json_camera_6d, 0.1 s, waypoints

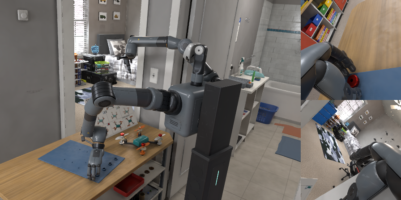R -158 -237 1766, 3 73 69, -26 -66 71, 96, tips 17 -13 122, 29 106 123, 6 107 125, -18 107 121. L -300 389 1285, -10 94 33, -5 -34 94, 34, tips 17 -22 123, 26 -72 125, 6 -72 124, -13 -40 67. Base. Camera 828, 8 -94 -32
{"right": {"position": [-0.158, -0.237, 1.766], "rotation": [-0.964, 0.205, -0.169, -0.263, -0.655, 0.708], "gripper": 0.096, "thumb": [0.017, -0.013, 0.122], "index": [0.029, 0.106, 0.123], "middle": [0.006, 0.107, 0.125], "ring": [-0.018, 0.107, 0.121]}, "left": {"position": [-0.300, 0.389, 1.285], "rotation": [-0.994, -0.074, -0.081, -0.052, -0.336, 0.941], "gripper": 0.034, "thumb": [0.017, -0.022, 0.123], "index": [0.026, -0.072, 0.125], "middle": [0.006, -0.072, 0.124], "ring": [-0.013, -0.040, 0.067]}, "base": [0.000, 0.000, 0.000]}

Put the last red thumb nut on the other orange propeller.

{"right": {"position": [-0.158, -0.236, 1.767], "rotation": [-0.961, 0.217, -0.174, -0.275, -0.653, 0.705], "gripper": 0.096, "thumb": [0.017, -0.013, 0.122], "index": [0.029, 0.106, 0.124], "middle": [0.006, 0.107, 0.125], "ring": [-0.018, 0.107, 0.121]}, "left": {"position": [-0.301, 0.391, 1.285], "rotation": [-0.993, -0.079, -0.082, -0.052, -0.329, 0.943], "gripper": 0.033, "thumb": [0.017, -0.022, 0.123], "index": [0.026, -0.072, 0.125], "middle": [0.006, -0.072, 0.124], "ring": [-0.013, -0.040, 0.067]}, "base": [0.000, 0.000, 0.000]}
